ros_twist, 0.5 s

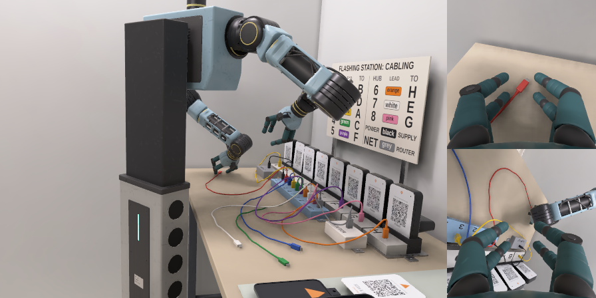R 331 -118 215, 0 71 -71, 0 71 71, 39, tips 19 -28 131, 19 27 131, -19 27 131, -19 -27 131. L 405 196 29, 30 74 -60, 93 -37 0, 38, tips 19 27 131, 19 -27 131, -19 -28 131, -19 28 131. Base. Camera -784 -896 407, 73 66 -18, 68 -74 3

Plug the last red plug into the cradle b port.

right_twist: {linear: {x: 0.000, y: 0.000, z: 0.000}, angular: {x: 0.00, y: 0.00, z: 0.00}}
right_gripper: {position: 0.039}
right_thumb: {thumb_x: 0.000, thumb_y: 0.000, thumb_z: 0.000}
right_index: {index_x: 0.000, index_y: 0.000, index_z: 0.000}
right_middle: {middle_x: 0.000, middle_y: 0.000, middle_z: 0.000}
right_ring: {ring_x: 0.000, ring_y: 0.000, ring_z: 0.000}
left_twist: {linear: {x: 0.001, y: 0.004, z: 0.026}, angular: {x: -0.10, y: 0.05, z: 0.00}}
left_gripper: {position: 0.039}
left_thumb: {thumb_x: 0.000, thumb_y: 0.000, thumb_z: 0.000}
left_index: {index_x: 0.000, index_y: 0.000, index_z: 0.000}
left_middle: {middle_x: 0.000, middle_y: 0.000, middle_z: 0.000}
left_ring: {ring_x: 0.000, ring_y: 0.000, ring_z: 0.000}
cmd_vel: {linear: {x: 0.000, y: 0.000}, angular: {z: 0.000}}
